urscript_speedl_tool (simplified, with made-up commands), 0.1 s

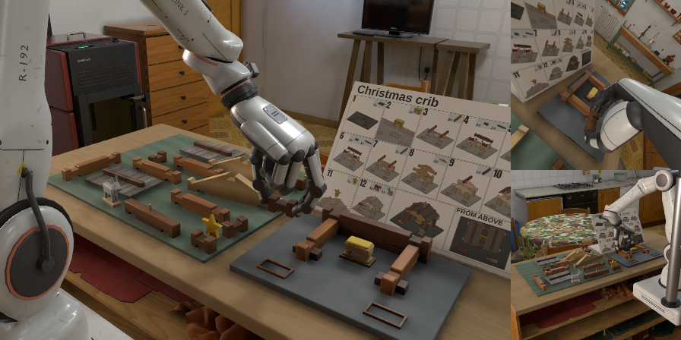R 55 391 782, -1 100 3, 88 2 -47, 47, tips 21 32 177, 34 100 178, 9 101 178, -14 61 79, -31 60 72. Base. Camera 502, 0 39 92, 100 -1 0

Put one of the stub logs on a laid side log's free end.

speedl(in_tool([-0.015, 0.150, 0.076, 0.00, 0.01, 0.39]), a=5)
rq_move(194)
set_thumb([0.000, 0.000, 0.000])
set_index([0.000, 0.000, 0.000])
set_middle([0.000, 0.000, 0.000])
set_ring([0.000, 0.000, 0.000])
set_little([0.000, 0.000, 0.000])
set_base([0.000, 0.000, 0.00])
